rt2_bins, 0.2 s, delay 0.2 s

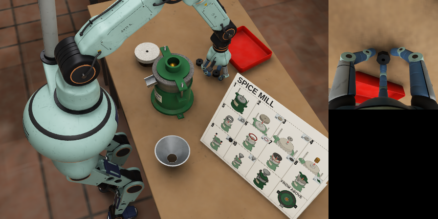R 506 46 16, 0 0 -100, -21 98 0, 40, tips 0 -28 146, 24 14 146, -24 14 146. Base. Camera -63 -894 1275, 20 54 -82, 94 -34 0

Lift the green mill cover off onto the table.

0 128 128 130 128 128 128 166 128 124 128 132 130 128 124 131 128 128 128 128
